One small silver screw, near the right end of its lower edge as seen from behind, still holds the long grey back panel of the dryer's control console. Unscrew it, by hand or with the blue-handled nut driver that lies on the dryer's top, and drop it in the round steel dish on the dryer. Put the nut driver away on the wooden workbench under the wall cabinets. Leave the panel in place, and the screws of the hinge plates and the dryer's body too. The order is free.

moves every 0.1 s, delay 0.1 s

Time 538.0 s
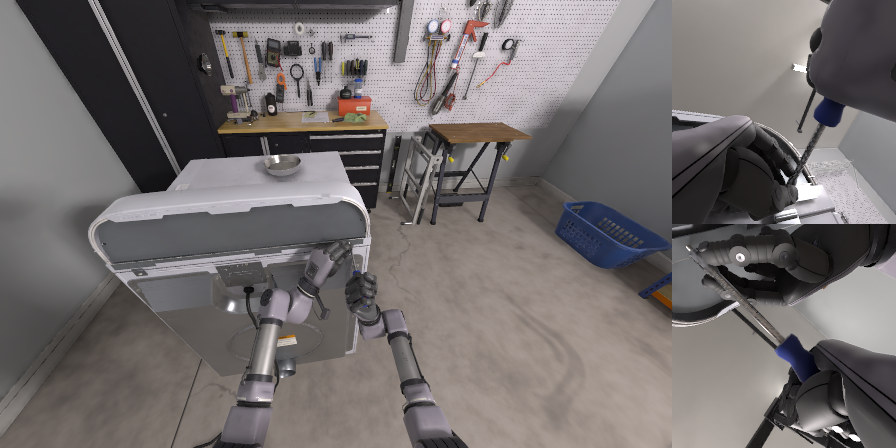C540 R523607327543410497410457499000t519564606i521542575m505537567r489533563l474532559e547641252 L508621361571504570497600497005t515462624i522438625m505444625r489463559l473464554e456642251 E500540

R484486503516505461500
R481489503517504451500
R479493503517504450500
R478498503518503448500 Lm500501501
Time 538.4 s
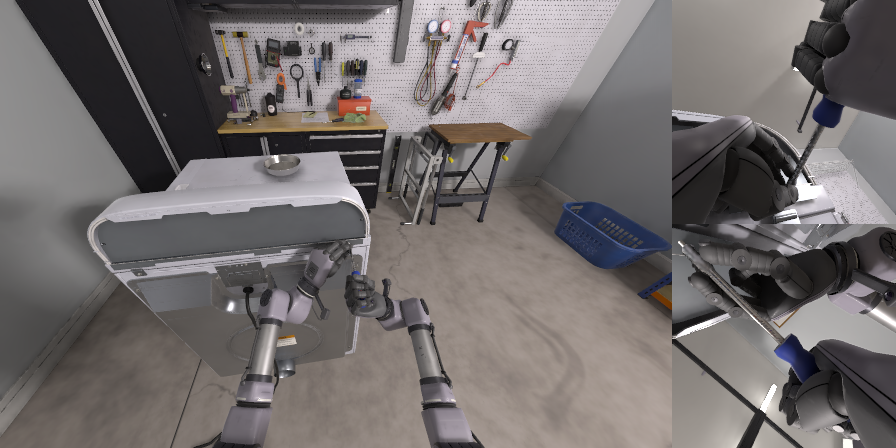C540 R514605325493401488400508496000t519564606i521542575m505536566r489533563l474533557e554643251 L508621361571504570497600497006t516462624i522438625m505444625r489463559l473464554e456642251 E500540

R479503504517503448500
R483508506516503449500t506520481m500505498l499505501
R485511506517502448500l499506502 Lm500502500
R489514507517502447500m500506499l499506502 Lm500504499
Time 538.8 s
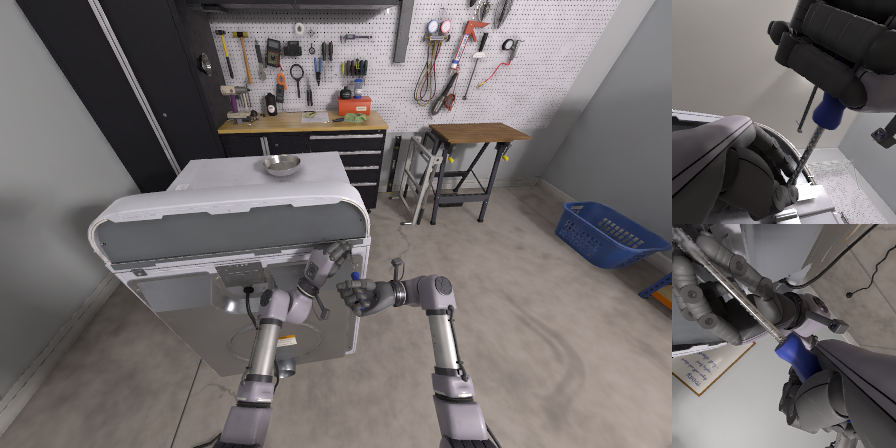C540 R503610323432430476429570498000t520565606i521542575m505536566r489532563l474533556e558641253 L508621361571504570497600497006t516462624i522438625m505443626r489463559l473464554e456642251 E500540

R492515509517502449500m500505499l499506502 Lm500505497
R496507509514501466500
R499498509512500484500t506522480l499504499 Lm500501498
hold
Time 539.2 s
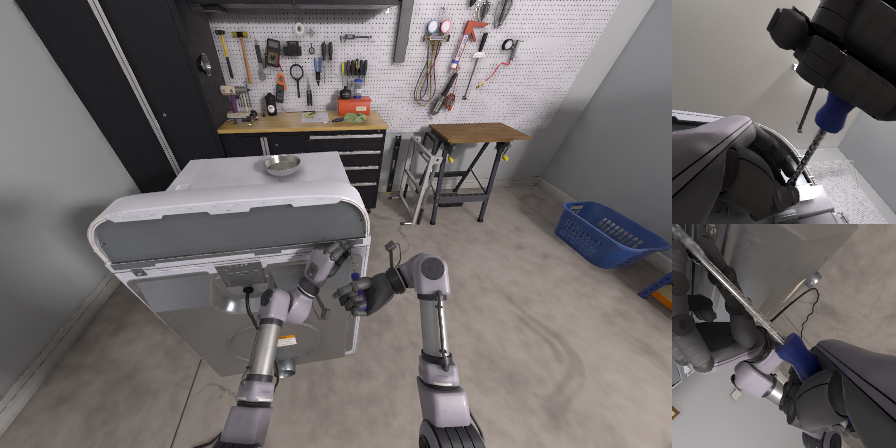C540 R499619323407476472474597503000t520565605i521542575m505539568r489533563l474534558e550636258 L509621361571504570498600497007t516464625i522438625m505444626r489463559l473464554e456642251 E500540

hold
Rt501508495i499493498m500498506r500498505l499503496 Lm500502499
Rt491473513m500499507r500498507 Lm500503499
Rt491472511i499492498m500501509r500499507l499503496 Lm500504500
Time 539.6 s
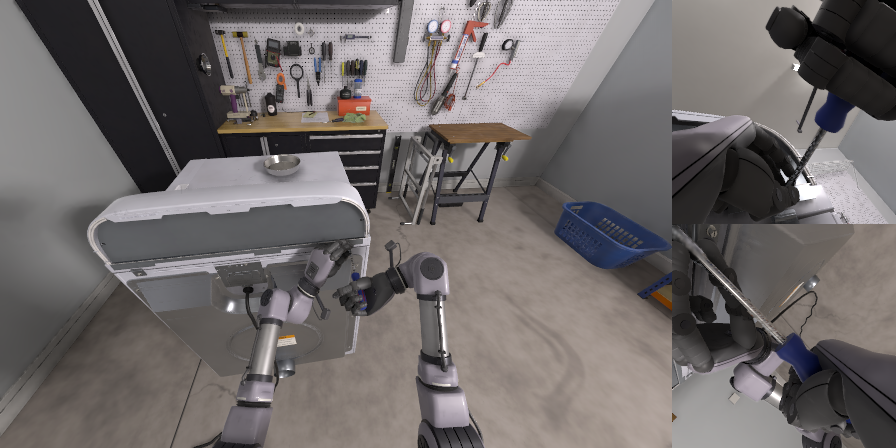C540 R499619323406477473475597504000t519563608i521542574m505538569r490531565l474533556e549636258 L509621361571504570498600497007t516463625i522438625m505443625r489463559l473464554e456642251 E500540

Rt490464511i499494500m500499507l499503497
Rt491461507i500497503m500497503r500501499l499504499
Rt494469503m500497500r500501497l499505501 Lm500500499
Rt497485500m500499498l499506503
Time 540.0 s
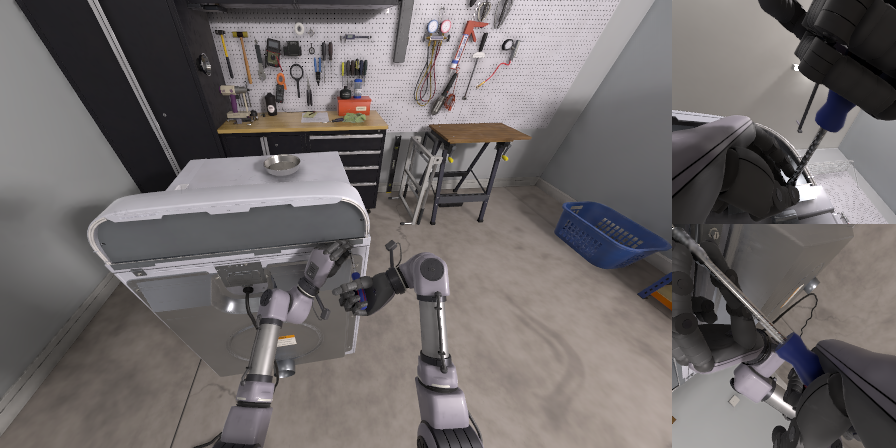C540 R499619323406478474476597505003t506517623i521534575m505536578r490531569l474532556e549636258 L509621361571504570498600497007t516463625i522438625m505444626r489463559l473464554e456642251 E500540

Rt500498499 Lm500501498
Rt501503500r500500498l499506502 Lm500502498
R501494509509498497500r500501497l499506502 Lm500503499
Lm500504499
R500493509
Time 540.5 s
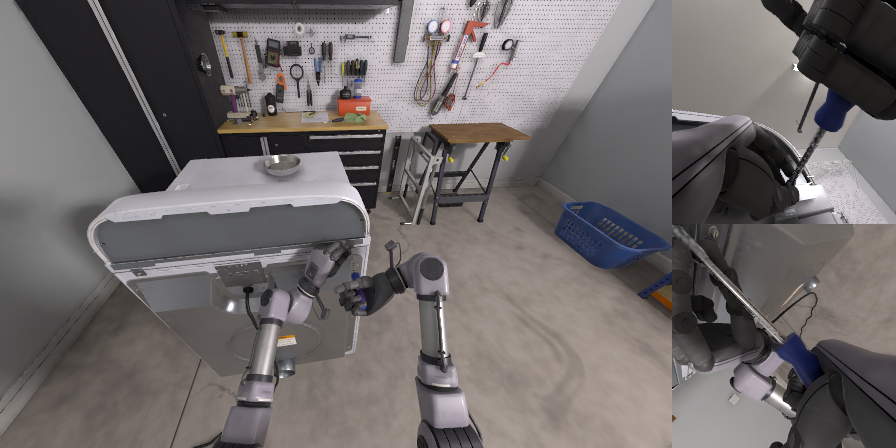C540 R499619323406477473475597505008t505511622i521533576m505536576r489532566l474533558e549636258 L509621361571504570497600497007t516463624i522438625m505444625r489463559l473464554e456642251 E500540

R501492510509500498500
R502489512506508505500r500500501l499505500
R504485515502516514500r500500502l499504499
R510481515497517530500r500500503l499504498
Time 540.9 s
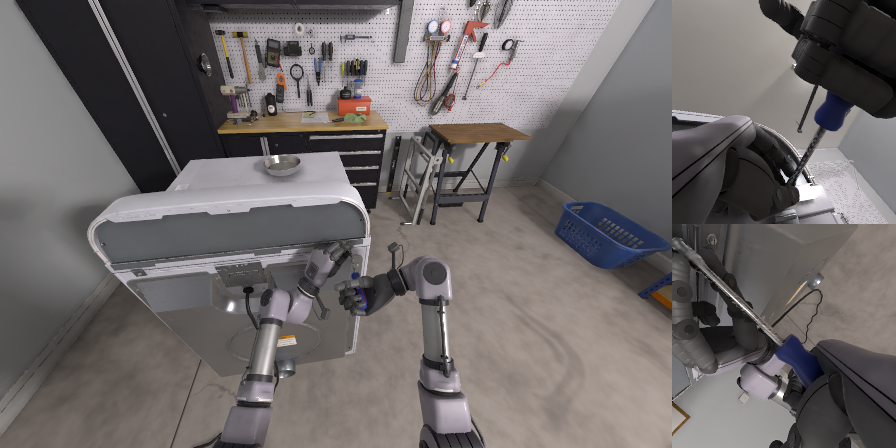C540 R499617324406470482469595504008t506512622i521533576m505535576r489532566l474533559e550638256 L509621361571504570497600497007t516463624i522438625m505444625r489463559l473464554e456642251 E500540

R516478512494513545500r500500501l499502495
R520480509493507552500r500500499l500502494
R522483507494503555500l500501492
R523489506495501555500
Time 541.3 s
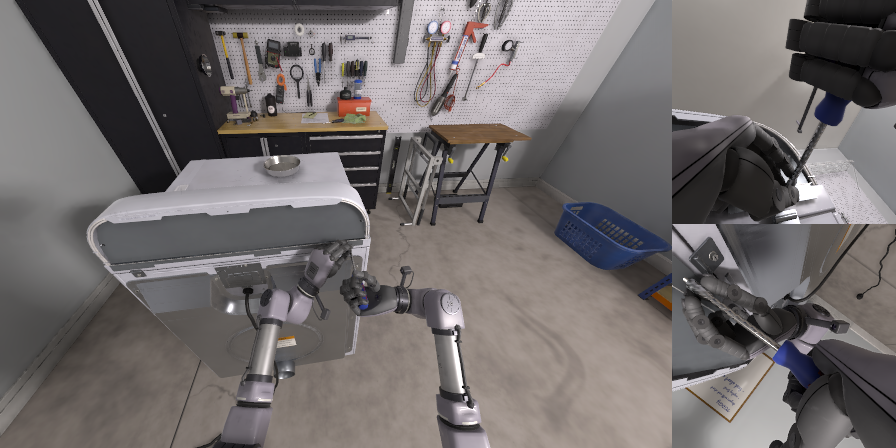C540 R506607328442418504418558501008t506512622i521533576m505535576r489532567l474534557e559647244 L509621361571504570497600497007t516463624i522438625m505444625r489463559l473464554e456642250 E500540

R525493506495500556500l500501493
R526499507494500557500i500499499l499503496
R524502506497501554500l499504499
R517500501509504539500i500498499l499505501
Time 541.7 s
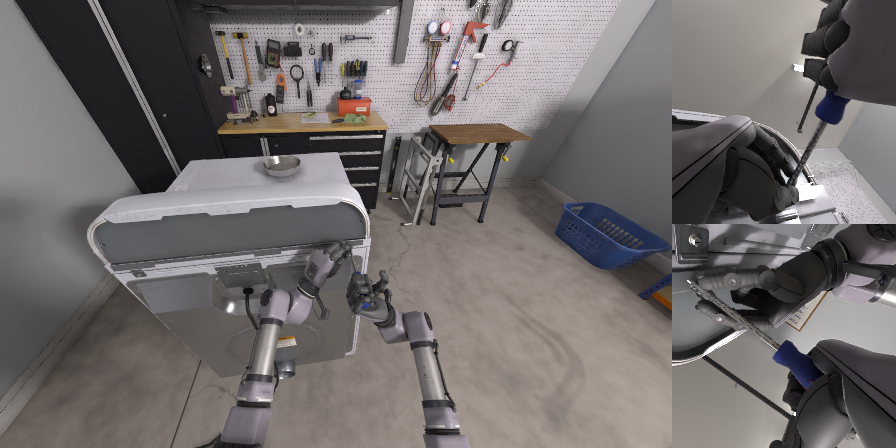C540 R519606330517403515401483499008t506512622i521533576m505535576r489532567l474533554e554649241 L509621361571504570497600497006t516463624i522438625m505444625r489463559l473464554e456642250 E500540

R509495498520509520500l499505502
R505493498521510507500i500499498l499505500
R504492501516509503500
R504492503511508501500 Lm500499501
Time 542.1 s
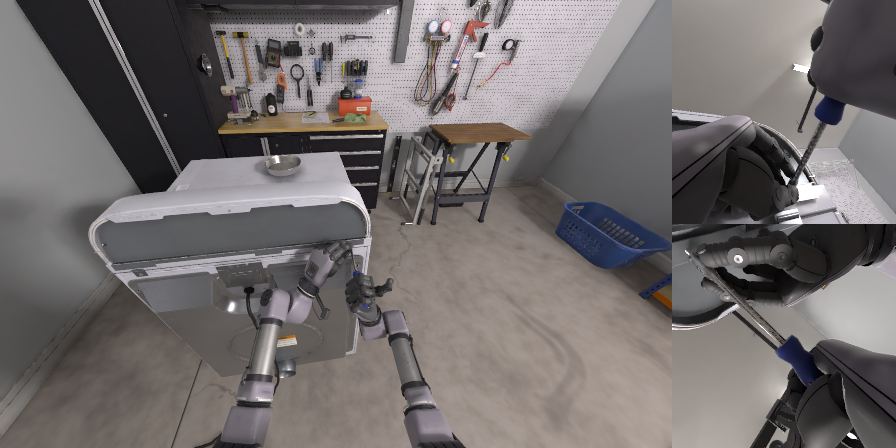C540 R523607327543410498410457499008t506512622i520533576m505535576r489532567l474535562e547642251 L508621361571504570497600497005t516462624i522438625m505445625r489463559l473464554e456642251 E500540

Ri500501501 Lm500498502
R504491505508507500500r500499500 Lm500498502
hold
Lm500501499
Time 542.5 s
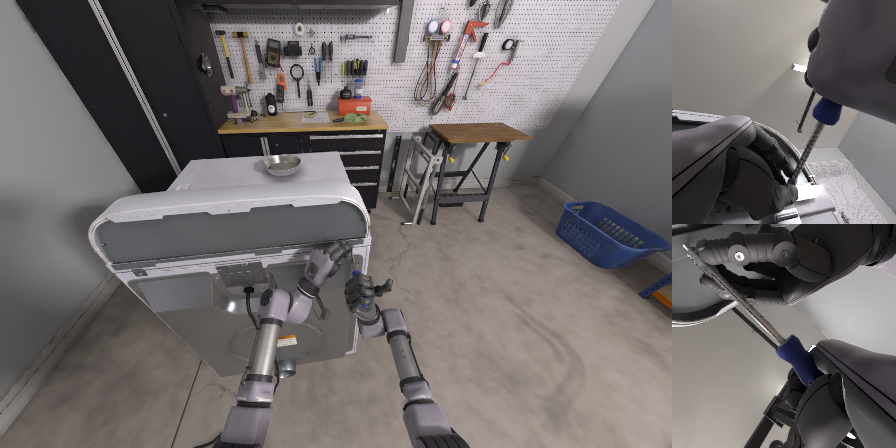C540 R523607327544410497410456498008t506512622i521534577m505535576r489532567l474535563e547641253 L508621361571504570497600497006t516461624i522438625m505443627r489463559l473464554e456642251 E500540

Rt500498501i500502494m500501492r500502494l500500492 Lm500502498
Rt503515501i500501494r500502493 Lm500503497
Rt506530500i500500495m500502493l500500492 Lm500504496
Rt507536496m500503495 Lm500505496
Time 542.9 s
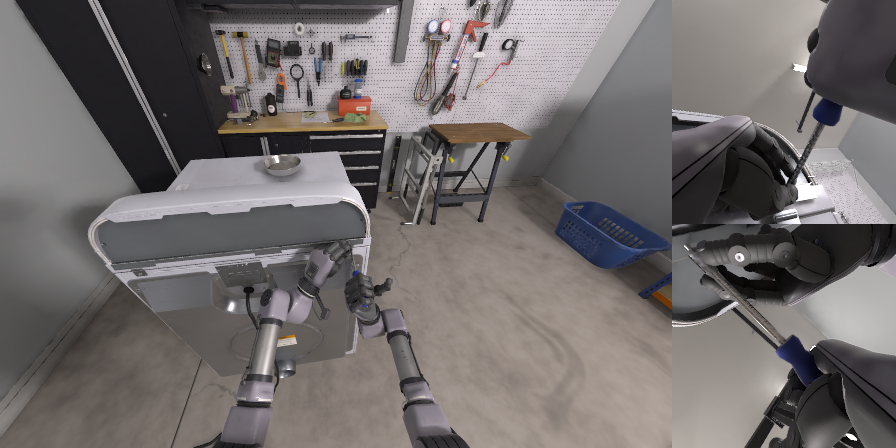C540 R523607327543410497410457499002t507519623i521535572m505536569r489533562l474533561e547641253 L508621361571504570497600497006t516462624i522438625m505443625r489463559l473464554e456642251 E500540

Rt509537488i500501497m500503495 Lm500506497
Rt510536480i500501497m500503494 Lm500506499
Rt510533476i500500497 Lm500505501
Rt509526477i500499497m500502493
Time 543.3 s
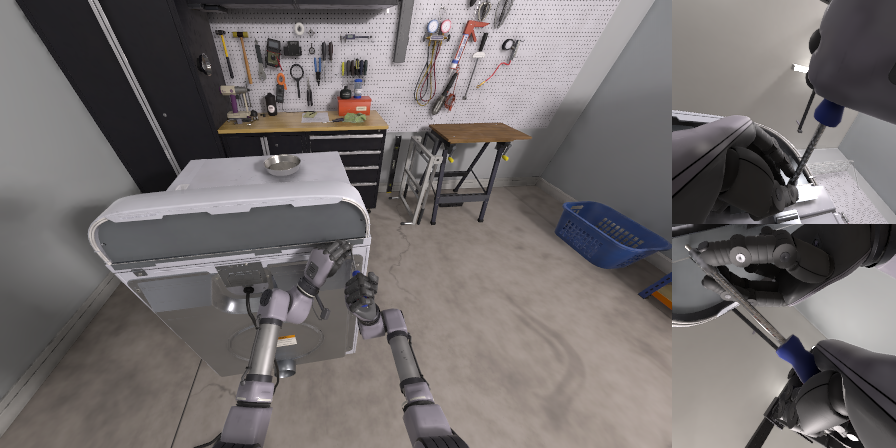C540 R523607327543410497410457499000t516558613i521539569m505538567r489532562l474533561e547641252 L508621361571504570497600497005t516462624i522438625m505445624r489463559l473464554e456642251 E500540

Rt508523478i500499496m500502492
Ri500499496m500501491
Rt506521480i500499496m500501490
R504491505
hold
R503491504509507497500
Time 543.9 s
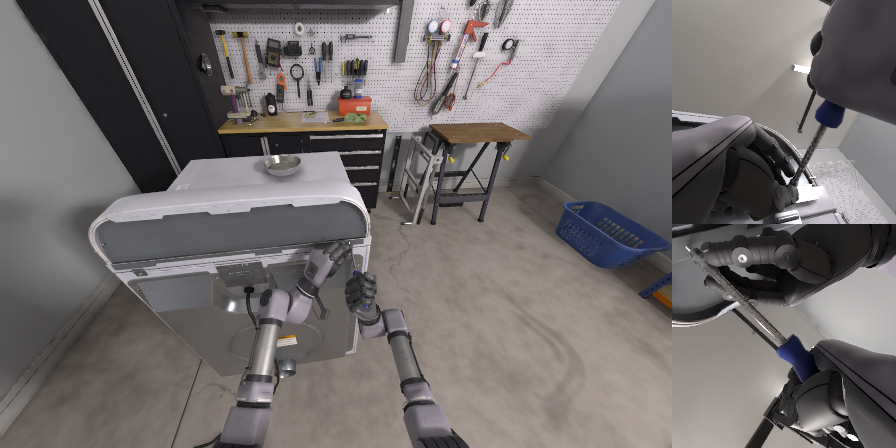C540 R523607327543410497410457499000t519564606i521541568m505537567r489532562l474533560e547641252 L508621360571503570498600498005t516462624i522438625m505446626r489463559l473464554e456642251 E500540

R495488503512506481500
R486487502515505463500
R481489502517505452500
R480494502517504449500
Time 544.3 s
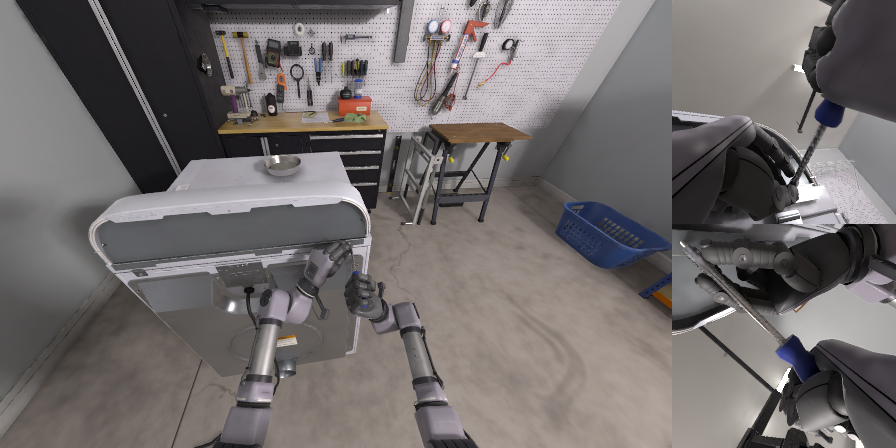C540 R517605326510401491401490497000t519564606i521541568m505537566r489532561l474533560e552642251 L508621361571503570498600498004t516462624i522438625m505447625r489463559l473464554e456642251 E500540

R480498503516503449500 Lm500496500
R481503503516503449500t506520481m500504497 Lm500493500
R483508504516503448500m500505498 Lm500491500
R485512505517503446500m500505499 Lm500493501
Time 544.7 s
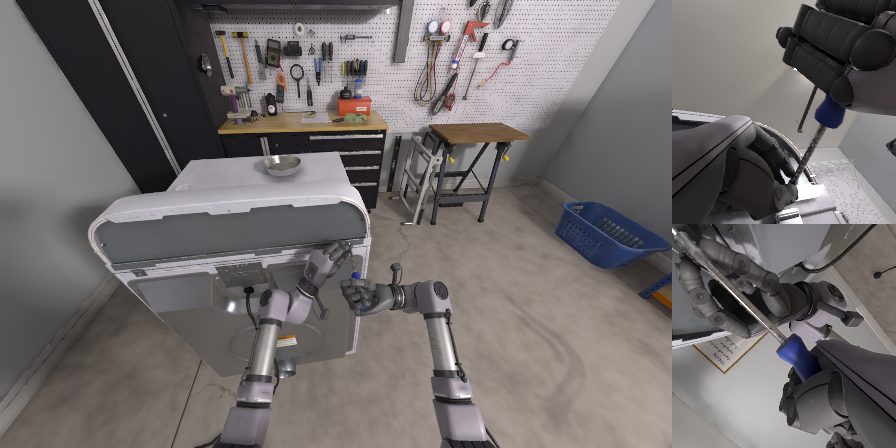C540 R505608324446419478417556497000t519564605i522542567m505538567r489531561l474531556e559642252 L508621361571504570497600497006t516461624i522438625m505442625r489463559l473464554e456642250 E500540

R489514506516502447500t507524477m500504497l499503496 Lm500501501
R491513507515501451500m500503495l499502495 Lm500505500
R494506507513500468500m500502494l499502494 Lm500506500
R497498507
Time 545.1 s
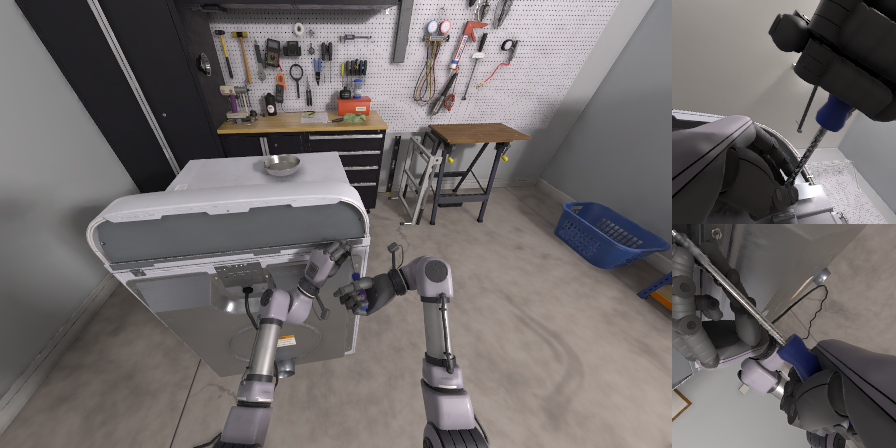C540 R499618323407475473472596506000t519566605i522543567m505539567r489531561l474531556e551637257 L509621361571504570498600497008t515463624i522438625m505442626r489463559l473464554e456642251 E500540

R498495507508497496500 Lm500505499
Lm500507499
Lm500507498
Rt502510493i500498504m500498506r500498506l499505502 Lm500507497
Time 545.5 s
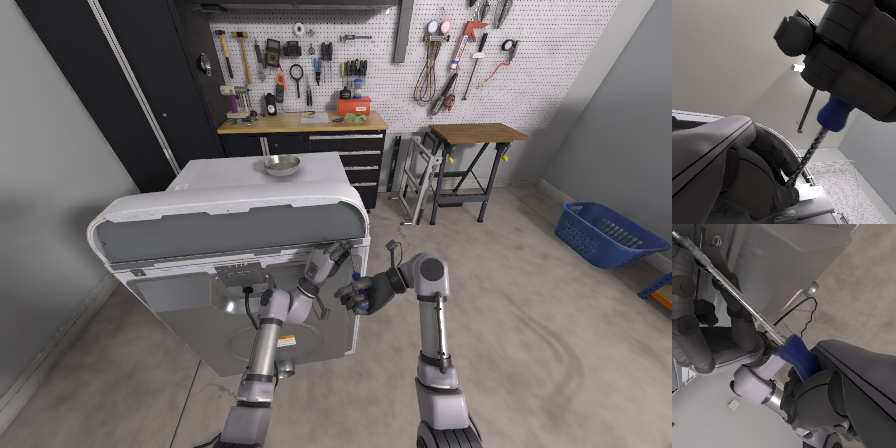C540 R499619323405480474477597507000t519566605i522543567m505539567r489531561l474531555e548636258 L509621361571503570498600497007t516464625i522438625m505444626r489463559l473464554e456642251 E500540

Rt491475514i500498505m500499508r500499508l499506503 Lm500506496
Rt490472512m500500509r500500509 Lm500506495
Rt488465512i500497504m500501510r500500504l499506502
Rt491467506i500496502m500498504r500501499l499504499
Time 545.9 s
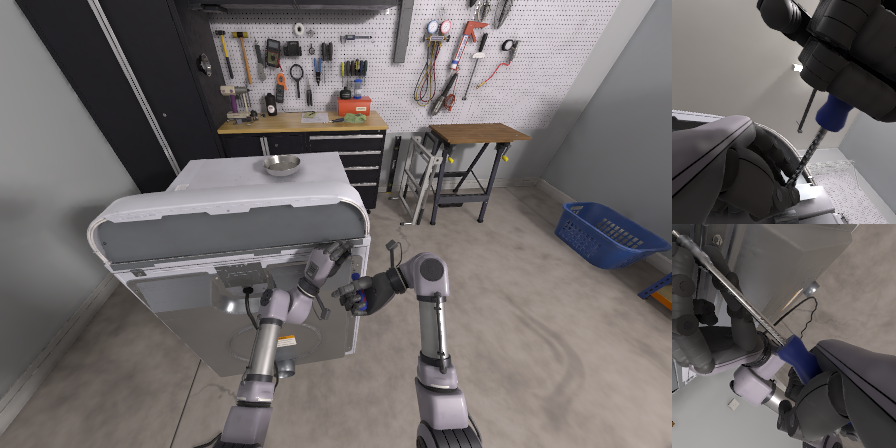C540 R499619323406480474477597507000t511543617i521540572m505538575r490530570l474533561e548636257 L509621361571503570498600498007t516464625i522438625m505444625r489463559l473464554e456642251 E500540

Rt493472503i500496503m500497500l499503497
Rt496484500i500498501m500497497r500500497
hold
Rt500499500
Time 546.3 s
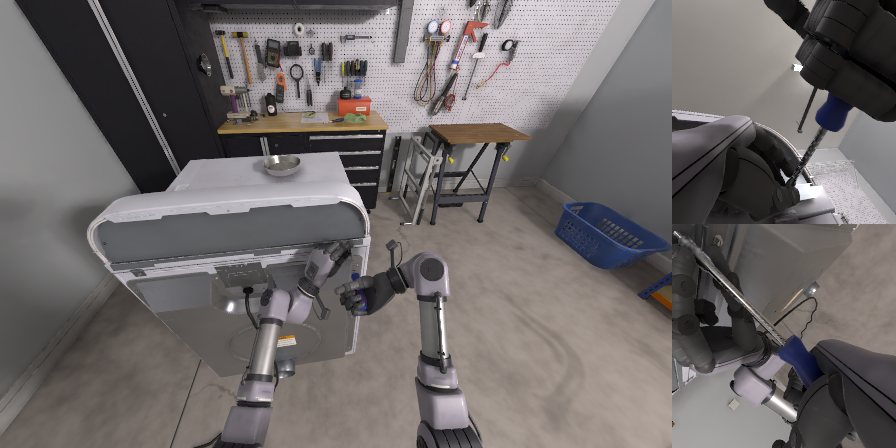C540 R499619323406480474477597507008t503512621i521536575m505535576r490531567l474533563e548636257 L509621361571503570498600497007t516464625i522438625m505444624r489463559l473464554e456642251 E500540

Rm500500499
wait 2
R500490509503505507500
R502485512499514517500
R508481512495515532500
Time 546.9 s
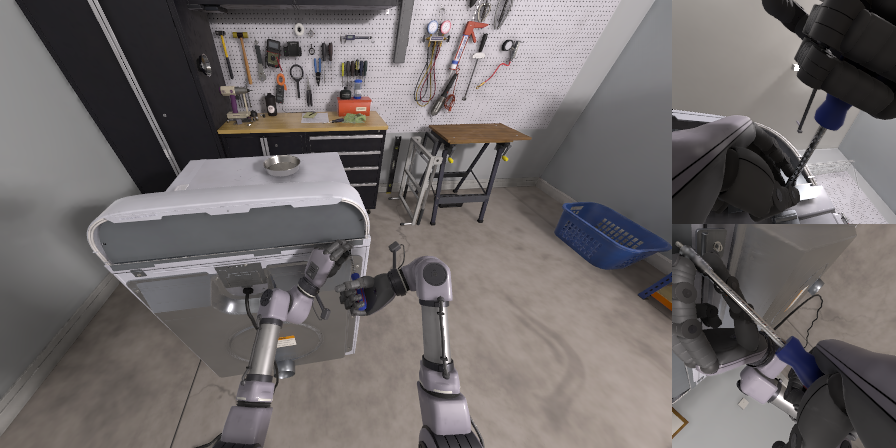C540 R499617324406472482471595507009t503512622i521536575m505535575r490530567l474534562e549638256 L509621361571503570498600498007t516464625i522438625m505445624r489463559l473464554e456642250 E500540

R514478511491511547500
R520481509491505555500
R522485507493501556500i500499500l499502498
R524490506494500556500l499503498
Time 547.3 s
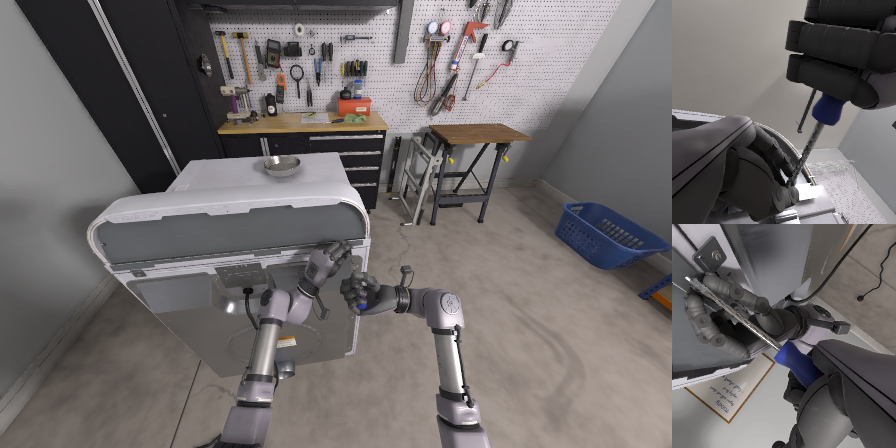C540 R506607328442419503419558503009t503512622i521537575m505535575r490530567l474535561e558647245 L509621361571504570497600498007t515463624i522438625m505444625r489463559l473464554e456642250 E500540

R525494506493500557500i500498499
R526500506493500558500
R524502505497501553500i500498498
R517500500509504537500
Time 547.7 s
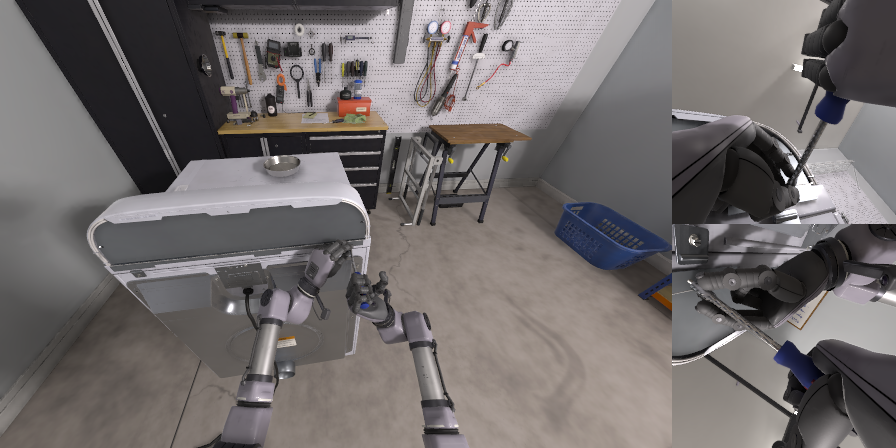C540 R519606330519403514402481500008t503512622i521535575m505535575r490530567l473537562e553649241 L509621361571504570497600498007t516464625i522438625m505444624r489463559l473464554e456642250 E500540

R508496497519509518500
R505493497520509507500i500502501
R504492500517508503500i500504502l500502493 Lm500497503
R503491501i500504503 Lm500496504
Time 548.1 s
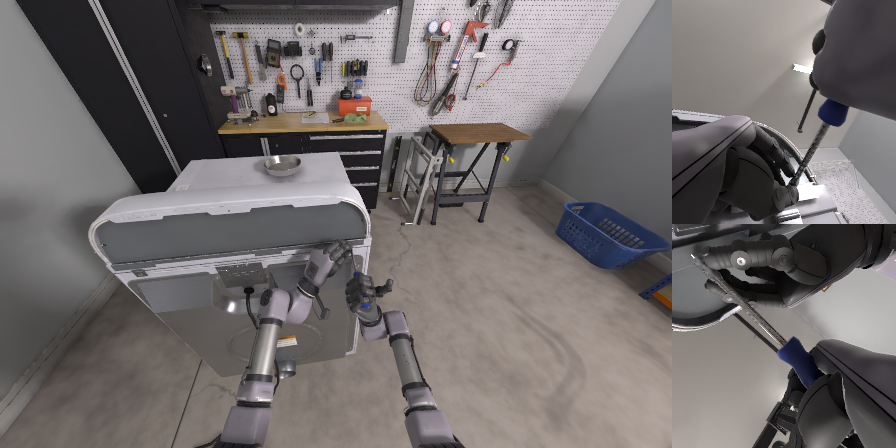C540 R523607327542409498409458500008t503512622i521535574m505535575r490530567l473537569e547643250 L508621361571504570497600497005t516463624i522438625m505446624r489463559l473464554e456642251 E500540

Ri500501501 Lm500495504
Ri500499499 Lm500498501
R504491503i500498499 Lm500501499
R504491503509506502500 Lm500503498
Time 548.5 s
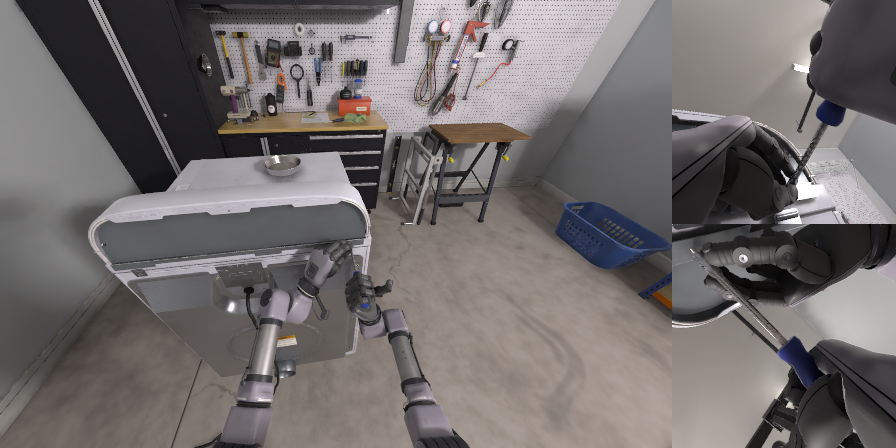C540 R523607327542409497409458500009t503512622i521537575m505535575r490530567l473537570e547641252 L508621361571504570497600497006t515461624i522438625m505442627r489463559l473464554e456642251 E500540

hold
hold
Rt500499501i500501493m500501493r500503495l501496494 Lm500502498
Rt503516501l500498491
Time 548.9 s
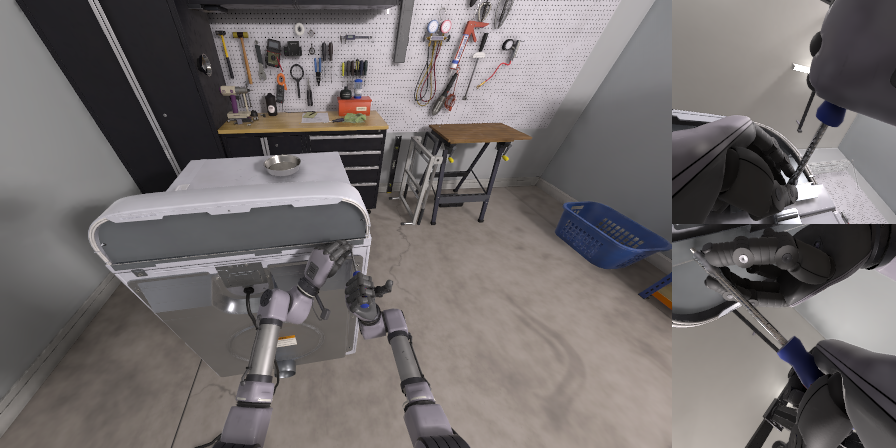C540 R523607327542409497409458500008t503512622i521536575m505535575r490530567l473537570e547641253 L508621361571504570497600497005t515461624i522438625m505444626r489463559l473464554e456642251 E500540

Rt506530500m500502494r500503495 Lm500503498
Rt508536495i500503496m500502494r500503496l500499491
Rt510537487i500503496m500502494r500503496l500500492 Lm500503499
Rt511536480i500503496m500503494r500503496 Lm500503500
